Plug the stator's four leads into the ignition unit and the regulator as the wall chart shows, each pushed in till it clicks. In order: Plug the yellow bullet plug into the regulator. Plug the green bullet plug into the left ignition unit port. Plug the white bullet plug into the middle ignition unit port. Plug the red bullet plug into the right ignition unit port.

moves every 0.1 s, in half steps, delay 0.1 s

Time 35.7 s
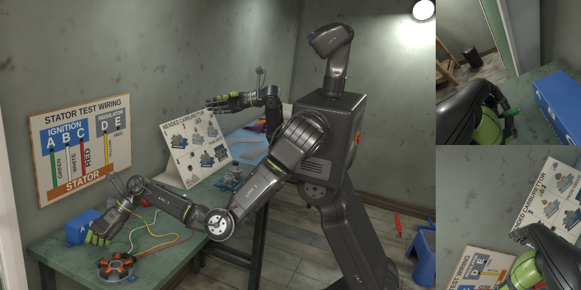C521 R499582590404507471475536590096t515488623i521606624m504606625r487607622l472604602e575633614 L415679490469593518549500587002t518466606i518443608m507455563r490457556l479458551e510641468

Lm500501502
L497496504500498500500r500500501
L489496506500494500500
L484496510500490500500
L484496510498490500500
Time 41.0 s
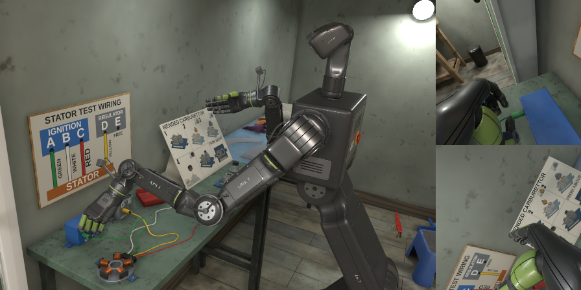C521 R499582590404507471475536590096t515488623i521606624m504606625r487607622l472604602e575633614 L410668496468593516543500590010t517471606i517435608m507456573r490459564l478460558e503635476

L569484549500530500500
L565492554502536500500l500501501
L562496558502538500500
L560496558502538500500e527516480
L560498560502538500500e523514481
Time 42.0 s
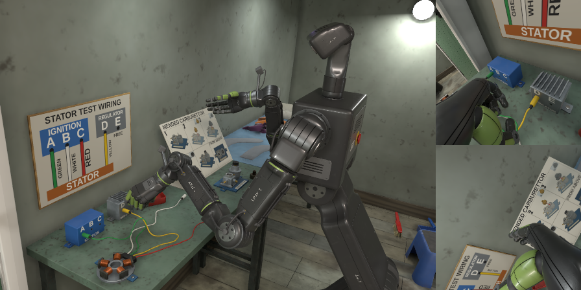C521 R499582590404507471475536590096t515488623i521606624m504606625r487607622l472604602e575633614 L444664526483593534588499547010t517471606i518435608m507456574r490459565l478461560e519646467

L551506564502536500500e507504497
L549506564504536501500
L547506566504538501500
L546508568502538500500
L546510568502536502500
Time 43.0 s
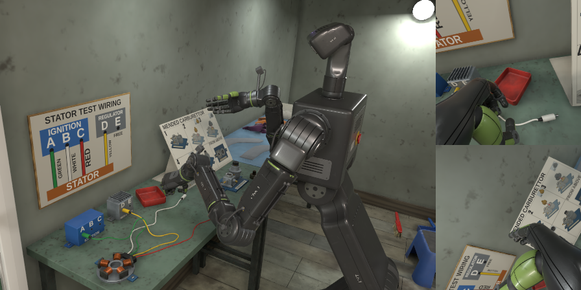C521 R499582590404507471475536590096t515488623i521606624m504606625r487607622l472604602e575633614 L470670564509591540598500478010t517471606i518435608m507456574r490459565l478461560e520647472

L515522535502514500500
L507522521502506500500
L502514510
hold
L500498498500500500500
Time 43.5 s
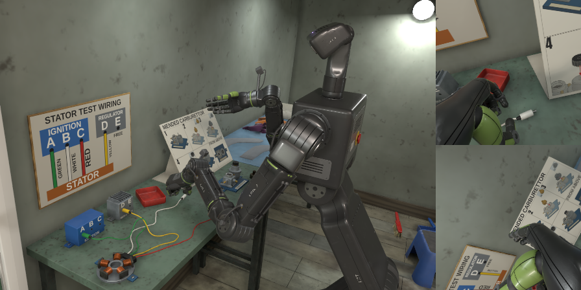C521 R499582590404507471475536590096t515488623i521606624m504606625r487607622l472604602e575633614 L473676572514591540594500466010t517471606i518435608m507456574r490459565l478461560e520647476

hold
L502498500
L506502511
L511508522
L512516528500498500500
L514524528
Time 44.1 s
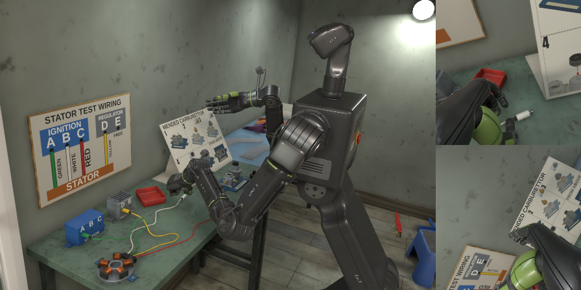C521 R499582590404507471475536590096t515488623i521606624m504606625r487607622l472604602e575633614 L474677575514591540594500466010t517471606i517435608m507456574r490459565l478461560e520648478

L509530520
L505532507e496498499
L502524498e485492492
L498516498e487494492
Le494496497
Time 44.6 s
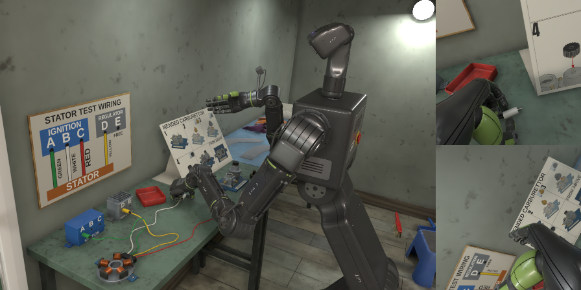C521 R499582590404507471475536590096t515488623i521606624m504606625r487607622l472604602e575633614 L476685579514591540594500467010t517471606i517435608m507456574r490459565l478461560e521648481

L502500498
L502498498
hold
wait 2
L502500498t501495500i501505500
hold
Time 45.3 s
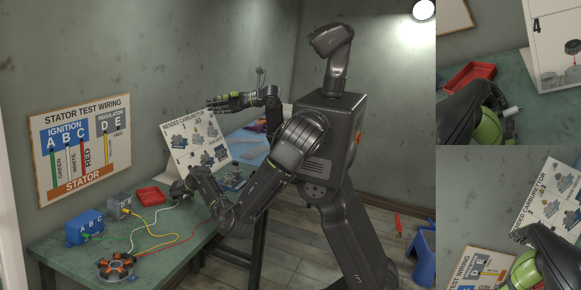C521 R499582590404507471475536590096t515488623i521606624m504606625r487607622l472604602e575633614 L476686579514591540594500467010t517471606i518435608m507456574r490459565l478461560e520647480

Lt500496500i500505500
Lt500498500i501505500
Li501505500
Lt500502500i500501499
Lt500499499i500502498m500500499l501500499
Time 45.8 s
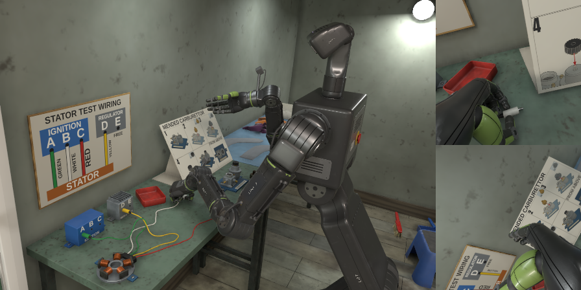C521 R499582590404507471475536590096t515488623i521606624m504606625r487607622l472604602e575633614 L476686579514591540594500467002t518467606i519442608m507456574r490459565l478461560e520647480

Lt501495497i501504497m500500497r500500497l501500497
Lt501493496i501506497
Lt501494497m500500497r500500497
L500492500t500493497i501507497m500500497r500500497l501499497
L500484500m500500497
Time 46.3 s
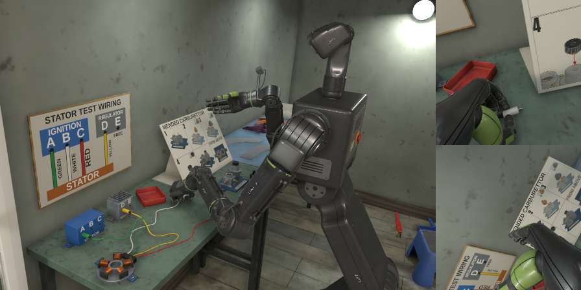C521 R499582590404507471475536590096t515488623i521606624m504606625r487607622l472604602e575633614 L476686579514591540594500467001t518466605i519443607m507456570r490459562l479461557e520647480

L500480498i501507497m500500497r500500497
L501480496m500500497r500499497l500500498
L501476494
L499476494t501493497m500500497r500499497l500500498
L501482496
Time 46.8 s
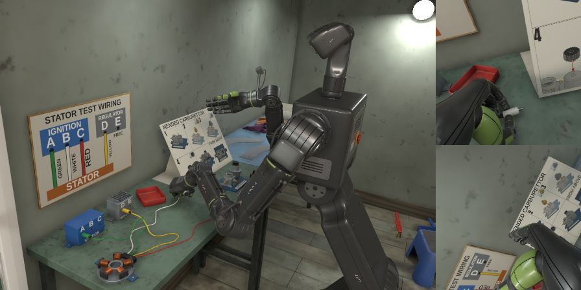C521 R499582590404507471475536590096t515488623i521606624m504606625r487607622l472604602e575633614 L476681578514591540594500467001t518465606i519443607m507456566r490459558l479460553e519647480

hold
Lm500499498r500499499l500499499
hold
L502496498
L504484488500498502500
L506472475500494502500
L500470458498486502500
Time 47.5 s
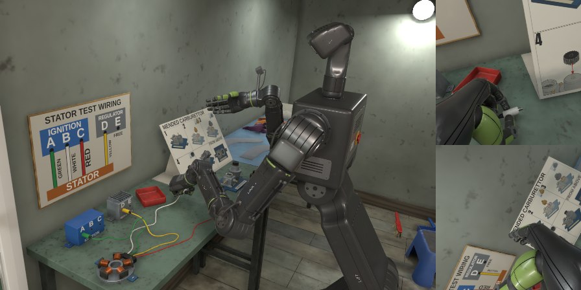C521 R499582590404507471475536590096t515488623i521606624m504606625r487607622l472604602e575633614 L476678577513591540594500467001t518465606i519443608m507455563r490458556l478459551e519647479

L492472444497476506500
L484472433497470508500e511506469
L479476424495466507500
L474480419495464507500
L470484421495464507500
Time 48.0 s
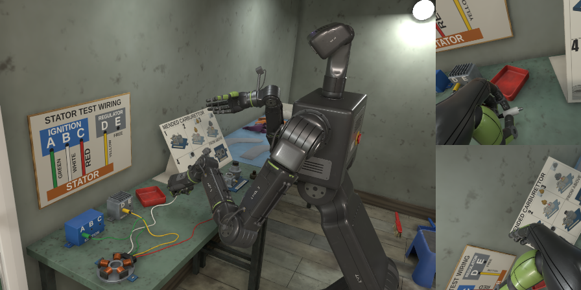C521 R499582590405507471475536590096t515488623i521606624m504606625r487607622l472604602e575633614 L472671561500592539599505490001t518465606i519443608m507455563r490458556l478459551e522648470

L468488420495464507500
L467490422495464507500e506500477
L465490424495464507500
L461492423495464507500
L461494425495464507500
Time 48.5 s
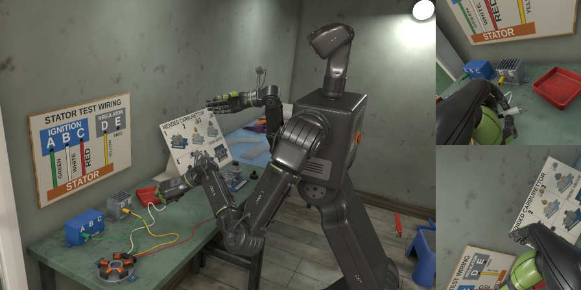C521 R499582590404507471475536590096t515488623i521606624m504606625r487607622l472604602e575634614 L462668539481593532597512523001t518466606i519443608m507455563r490458556l478459551e525649463

L460496427495464507500
L458498427495466507500e495494493
L456500429493464507500e491494495
L452502430495464509500e490494502
L452506432495464507500e489496506
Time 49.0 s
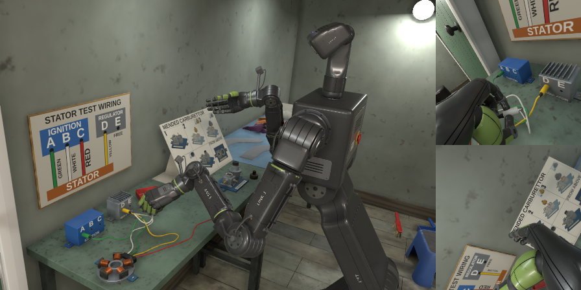C521 R499582590404507471475536590096t515488623i521606624m504606625r487607622l472604602e575633614 L449668519467593518582520553001t518465606i519443608m507455563r490458556l478459551e525648461

L447508435495464507500e482494513
L444510441495464507500e477494521
L441514447495464507500e473492528
L440518455495468507500e468488536
L442520471495476507500e466484537
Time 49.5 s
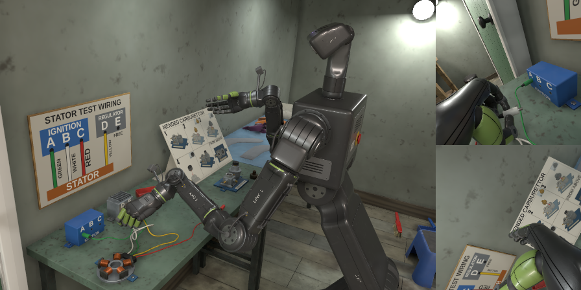C521 R499582590404507471475536590096t515488623i521606624m504606625r487607622l472604602e575633614 L433671501457590500558527577001t518465606i519443608m507455563r490458556l478459551e520647465

L448522486497484506500
L458520498500492502500
L471516504
L487508506
hold
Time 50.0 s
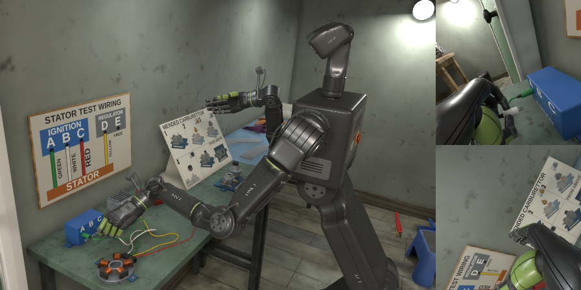C521 R499582590404507471475536590096t515488623i521606624m504606625r487607622l472604602e575633614 L419678497455589492547531583001t518465606i519443608m507455563r490458556l478459551e513643474

hold
hold
L494500501501500504500
L485500506503500509500
L485500508505500509500
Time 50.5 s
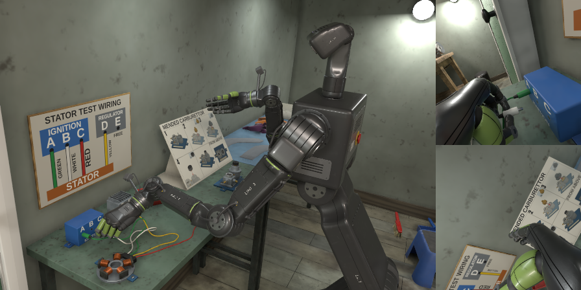C521 R499582590404507471475536590096t515488623i521606624m504606625r487607622l472604602e575633614 L418679497453588493546531583001t518465606i519443608m507455563r490458556l478459551e512643474

L485500508505498507500
L485500508503498505500
L487498508
L491496507
L491494507
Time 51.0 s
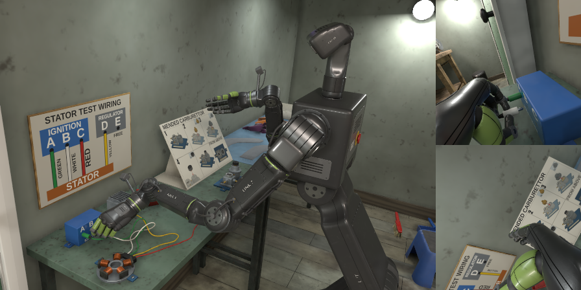C521 R499582590404507471475536590096t515488623i521606624m504606625r487607622l472604602e575633614 L413679500449586495544530585001t518465606i519443608m507455563r490458556l478459551e510641478

L491496505
L493496505
L493496505
L491496505
L493496505
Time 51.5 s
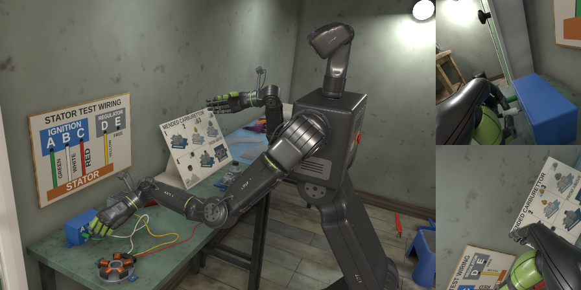C521 R499582590404507471475536590096t515488623i521606624m504606625r487607622l472604602e575633614 L411679501449586495544531585001t517465606i518443608m507455563r490458556l478459551e508639480

hold
hold
hold
L501496506t503490495i502509496m500500501l500499500
L500494510t504484490i503515491r500500501
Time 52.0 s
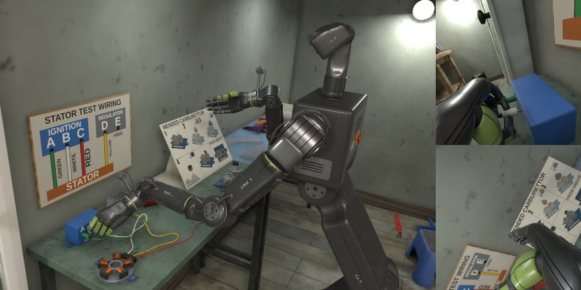C521 R499582590404507471475536590096t515488623i521606624m504606625r487607622l472604602e575633614 L410679501449586495544531584001t517465606i518443608m507455563r490458556l478459551e508639481

L498494512t504479486i504520487r500499500
L494494513i504520486
L492494515t504479487i504521486
L487494516500502502500m500500499
L485494516
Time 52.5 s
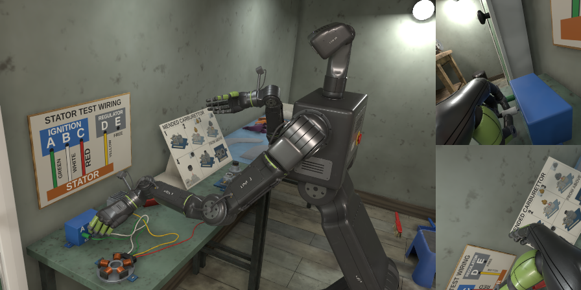C521 R499582590405507471475536590096t515488623i521606624m504606625r487607622l472604602e575633614 L410679502450586494543531585000t517464605i518443608m507455563r490457556l478458551e507638482

L488494514
hold
Lt504480487i505522484
hold
hold
L499492506
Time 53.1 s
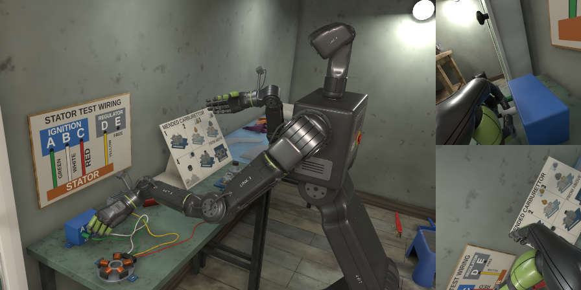C521 R499582590404507471475536590096t515488623i521606624m504606625r487607622l472604602e575633614 L409679503450586494543531585000t516464605i518443608m507455563r490457556l478458551e506638484

L504494499
L507494497
L508494499
hold
hold
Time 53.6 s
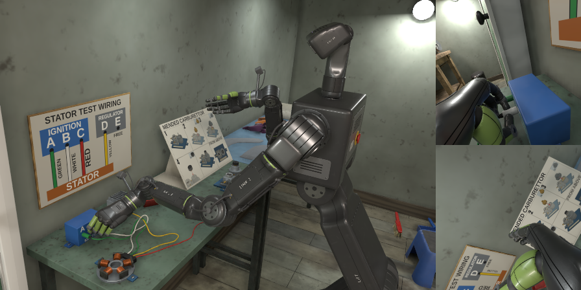C521 R498582590404507471475536590096t515488623i521606624m504606625r487607622l472604602e575633614 L410679502449586495544531584000t518464606i518443608m507455563r490457556l478458551e507639482

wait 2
Lt502483490i504517489
Lt500494497i501506497
Lt500501500i500499500
Lt500503500i500497500
Lt500505500i500495499
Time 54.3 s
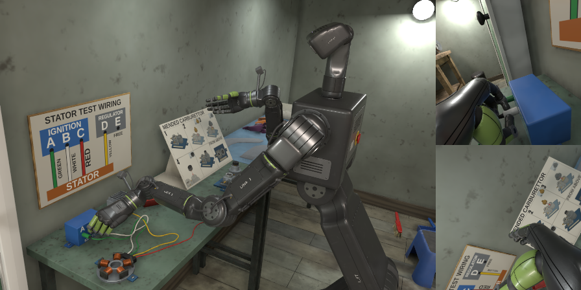C521 R499582590404507471475536590096t515488623i521606624m504606625r487607622l472604602e575633614 L410679502449586495544531584002t518466606i518442609m507455563r490457556l478458551e508639482

L504498499t499507500i499492499m500501505r500502503l501502502
Lt499504500i499494499m500501506r500501503l500501503
Lt500501500i500498500m500500506r500502506l501502506
L502494500t500499500m499500506r500501505
L505478505i500501500m499500505r500500504l500500503
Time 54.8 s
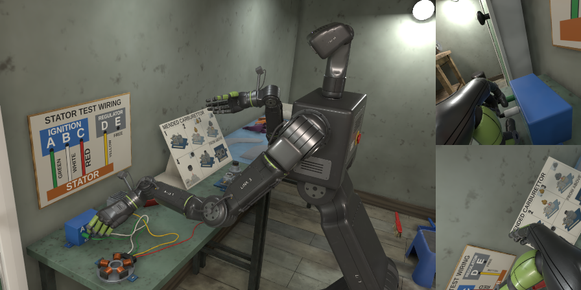C521 R499582590404507471475536590096t515488623i521606624m504606625r487607622l472604602e575633614 L410679502449586495544531584011t518471606i518435608m507456569r490459561l479460556e508639481

L511460510m500501504r500500502l500500502
L526450512m500500502r500500502l500500502
L546446515e513512484
L566456520500508498500
L580470522501518496500r500501501
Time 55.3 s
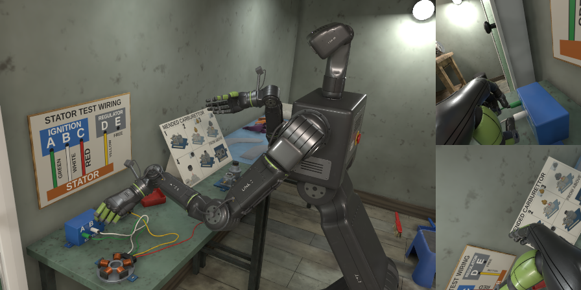C521 R499582590404507471475536590096t515488623i521606624m504606625r487607622l472604602e575633614 L417668505449586496545531584010t518471606i518435608m506456574r490459565l478461559e510641479

L584482523501526494500
L581488526501532492500
L578492530501536492500
L576496530503536492500e534510452
L576498532503536492500
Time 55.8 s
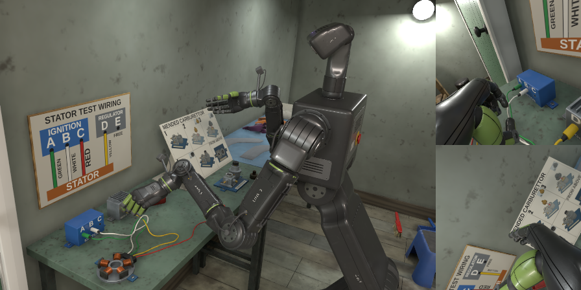C521 R499582590405507471475536590096t515488623i521606624m504606625r487607622l472604602e575633614 L440664513455589510568526569010t517471606i518435608m506456574r490460566l478461559e521648468

L576498532501536492500
L574500533502534490500
L574500533503534490500
L574502535503536492500e519500467
L573502537503536492500e515496468
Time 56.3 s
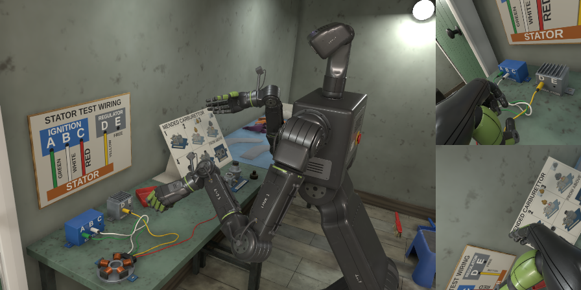C521 R499582590404507471475536590096t515488623i521606624m504606625r487607622l472604602e575633614 L461664522468591526588519543010t517471606i518435608m506456574r490460566l478461559e530649457

L573504537503534492500
L571504537501536492500
L571504537501536492500
L571506539503534492500
L569506541503534492500e502496488
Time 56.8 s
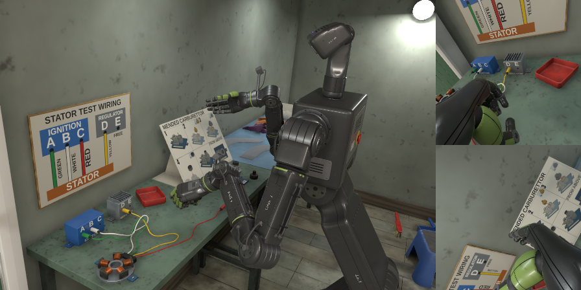C521 R499582590404507471475536590096t515488623i521606624m504606625r487607622l472604602e575633614 L481665533485592535599511511010t517471606i518435608m506456574r490460566l478461559e534649450

L568508543503536490500e498496490
L568510543503536492500e499498496
L568512543501534492500e498500500
L566514542501534492500
L562516544503534492500
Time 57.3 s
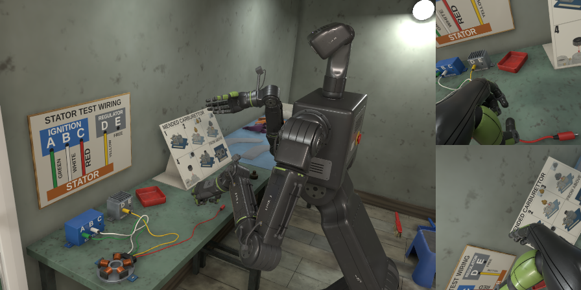C521 R499582590404507471475536590096t515488623i521606624m504606625r487607622l472604602e575633614 L500668545505592539598504478010t517471606i518435608m506456574r490460566l478461559e534649449

L551520538503530492500
L540520532503524494500
L525522524502514498500
L514522516
L507514509
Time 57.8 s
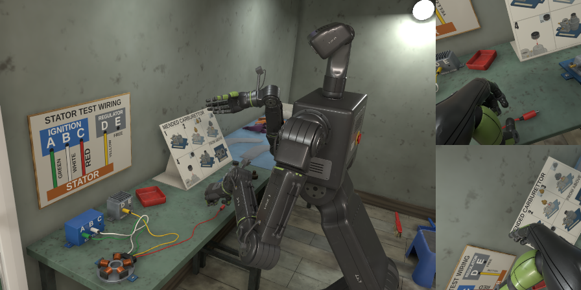C521 R499582590404507471475536590096t515488623i521606624m504606625r487607622l472604602e575633614 L512674554517591538591501458010t517471606i518435608m506456574r490460566l478461559e534649451

L504504503
hold
hold
L506502511
L511508522
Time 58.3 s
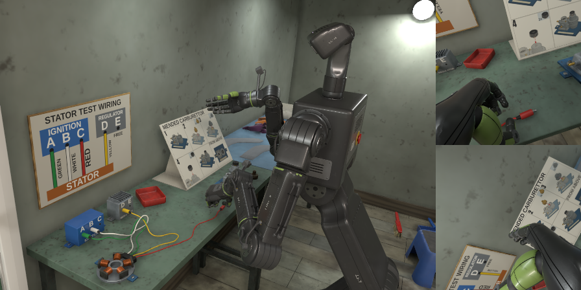C521 R499582590404507471475536590096t515488623i521606624m504606625r487607622l472604602e575633614 L512676555517591539591501458010t517471606i518435608m506456574r490460566l478461559e535650452

L516516529500498500500
L516524529
L511530520e506506515
L505532507
L500524500
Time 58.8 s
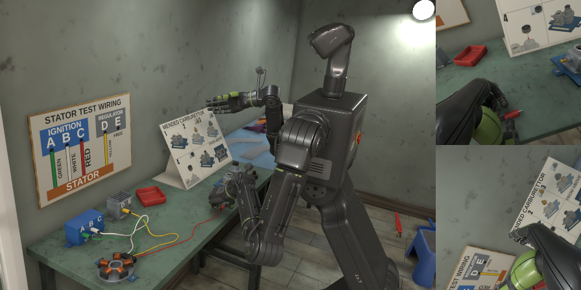C521 R499582590404507471475536590096t515488623i521606624m504606625r487607622l472604602e575633614 L515682562517591539591500459010t517471606i518435608m506456574r490460566l478461559e538652458

L500516498
L502508498
hold
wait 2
Lt500496501i501505500
hold
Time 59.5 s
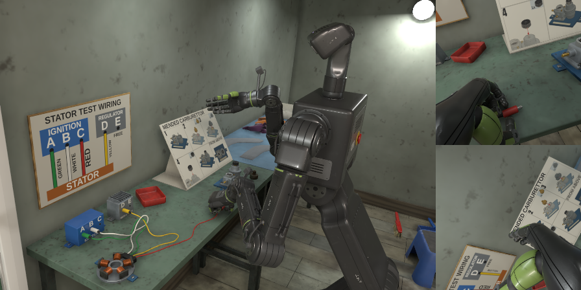C521 R499582590404507471475536590096t515488623i521606624m504606625r487607622l472604602e575633614 L515686562517591539591500459009t518470606i518435608m506456574r490460566l478461559e539653457

Li501505500
Lt499498500i500505500
Lt499498500i500505500
Lt500501500i500501500
Lt500499499i501502498r500500499l500500499
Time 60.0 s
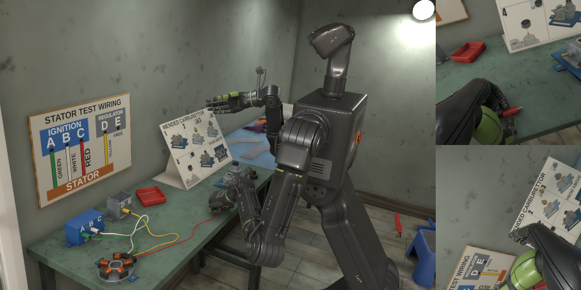C521 R499582590404507471475536590096t515488623i521606624m504606625r487607622l472604602e575633614 L515685561517591539591500459002t518467606i518442608m506456574r490460566l478461559e539653457

Lt500496497i501505496m500500497r500500497l501500497
Lt500494497i501507496
Li501506497m500500497r500500497
L502494500t500496499i501505499m500500497r500500497l501500498
L502488500t499498500i500503500m500500497l500500498
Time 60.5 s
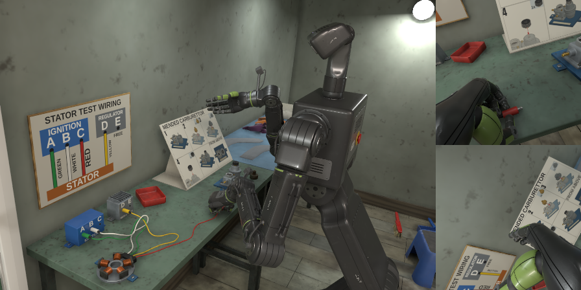C521 R499582590404507471475536590096t515488623i521606624m504606625r487607622l472604602e575633614 L515686561517591539591500459001t518466605i519443607m506456571r490460563l479461557e539653457

L500482500t500498499i500503499m500500497r500500497l500500498
L500480498m500500497l500499498
L501478496500500500500m500500497r499499498
L499474494
L499478494
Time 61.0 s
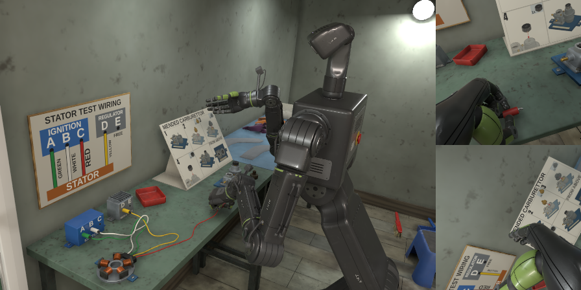C521 R499582590404507471475536590096t515488623i521606624m504606625r487607622l472604602e575633614 L515682561517591539591500459001t518466606i518443608m506456566r490460559l479460554e539653457

Lt500498499r500498499l500499499
hold
L502498500
hold
L496490499
L484478496500498500500
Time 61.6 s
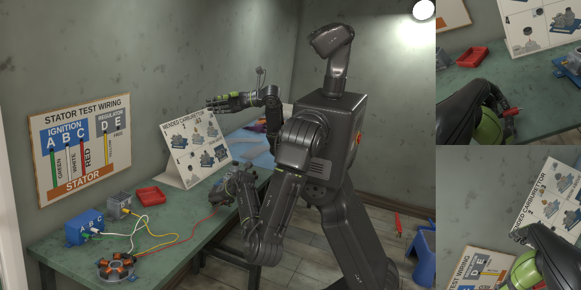C521 R499582590404507471475536590096t515488623i521606624m504606625r487607622l472604602e575633614 L515679561517591539591500459001t518466606i518443608m506456565r490458558l478459553e538652457

L472472488500490502500
L463472476497482504500
L457472465497474506500
L448474456497468508500e499498494
L445478449495466507500i501504497e497496491
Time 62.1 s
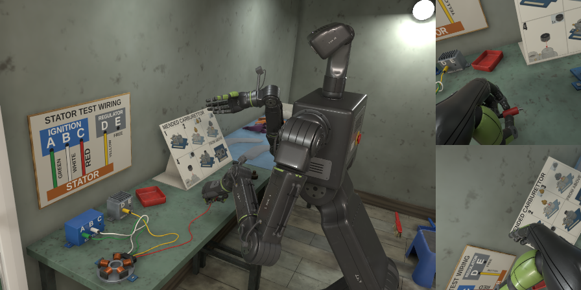C521 R499582590404507471475536590096t515488623i521606624m504606625r487607622l472604602e575633614 L506673556510591539596502471001t518466606i518443608m506456565r490458558l478459553e537652457

L441482447495466507500i501504498m500499500e499498494
L441486447495466507500i501504498e501500494
L441488447495466507500e500500498
L441488447497464508500e500498500
L441492447497464508500e498500502
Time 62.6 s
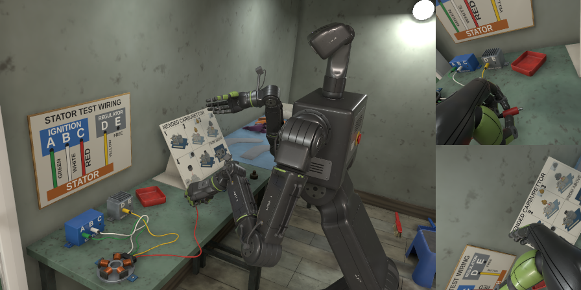C521 R499582590404507471475536590096t515488623i521606624m504606625r487607622l472604602e575633614 L489669542492593535600508503002t518466606i519443608m506455565r490458558l478459553e536651455

L441494449495466507500e493500505
L439494448495466507500e491500509
L439494448495464507500e490500511
L439498448495464507500e488500512
L437500450497466510500e486498514
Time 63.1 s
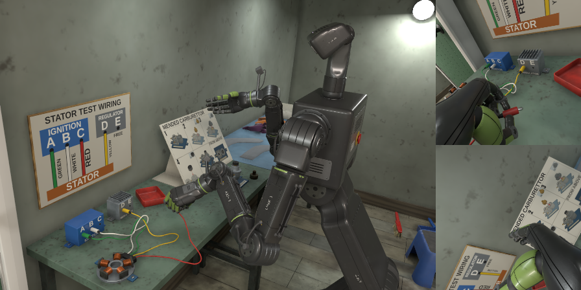C521 R499582590404507471475536590096t515488623i521606624m504606625r487607622l472604602e575633614 L471668527475593526592515535002t518466606i519443608m506455565r490458558l478459553e535651457

L436502452495466509500e483498518
L436502454495466507500e478498523
L436504456497466508500e476496527
L434508458497464508500e473496530
L433510462495464507500e468492536
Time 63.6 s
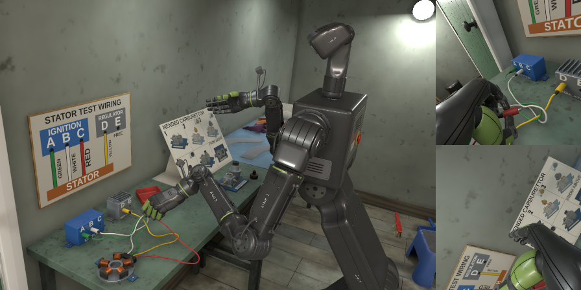C521 R499582590404507471475536590096t515488623i521606624m504606625r487607622l472604602e575633614 L452669513462592512575523562002t518466606i519443608m506455565r490458558l478459553e530650462

L432512467495466507500
L431514473495466507500t500497499i500505497m500500499r500500499
L434518480497472508500i501506497r500499499l500500499
L441522491497482506500t500495498m500500498r500499498
L454522499i501507496
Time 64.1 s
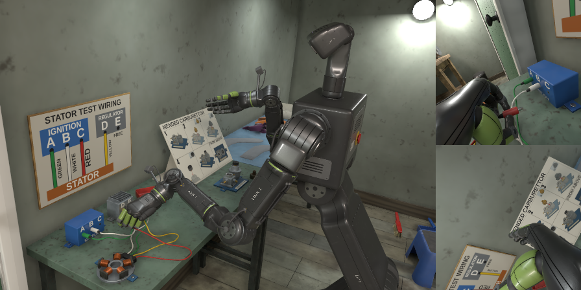C521 R499582590404507471475536590096t515488623i521606624m504606625r487607622l472604602e575633614 L432674504455589495550530581002t518466606i518443608m506455564r490458557l478459552e520647474

L465518507500498502500t501493497i501507496
L479510507
Lt501492497i502508496
L502498500t500493498i501507497l500499499
Lt501496499i501505498
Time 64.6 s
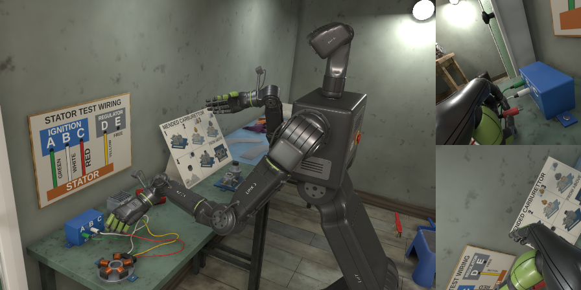C521 R499582590404507471475536590096t515488623i521606624m504606625r487607622l472604602e575633614 L423679505454589492547531583001t518466606i519444607m506455563r490457556l478459551e515644480

Lt500497499i500504498m500500501l501500500
Lr500500501l501501501
Lm500500502
L495498503502500502500r500501501l500501501
L487498506503500505500
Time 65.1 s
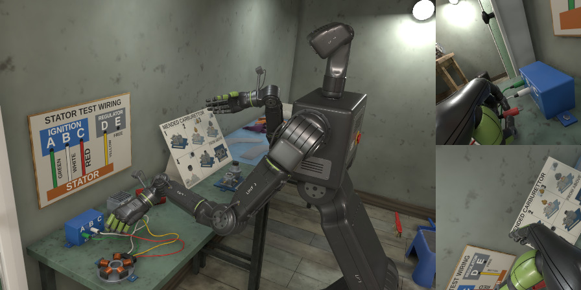C521 R499582590404507471475536590096t515488623i521606624m504606625r487607622l472604602e575633614 L423679505454589492547531583002t518467607i518444608m506455564r490457557l479459552e515644480

L485496508503500505500
L485496508503500507500
L485498508
L485496506
L487496506
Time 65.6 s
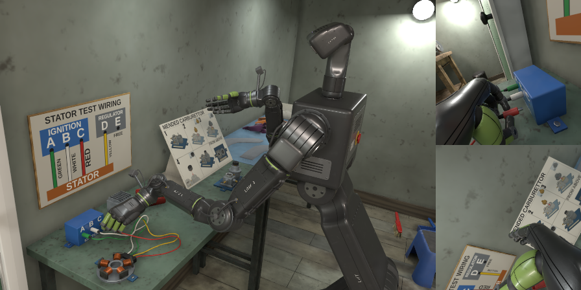C521 R499582590404507471475536590096t515488623i521606624m504606625r487607622l472604602e575633614 L419679507451587495546531583002t518467607i518444608m506455565r490458557l478459552e513643482

L491496507
L493496505
L493496505
L493496505
L493496507t502495498r500500501
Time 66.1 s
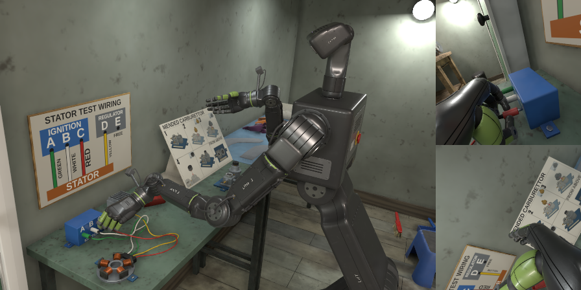C521 R499582590404507471475536590096t515488623i521606624m504606625r487607622l472604602e575633614 L416679509451587494545531583002t517466607i519444608m506455565r490458557l478459552e510641485

L493496507t502495497r499499500
Lt502494497i501505497m500500499l500499500
Lt502493497i501506497r500499499l500499499
Li501507496m500500498
Lt503491496i502509495m500500499r500500499
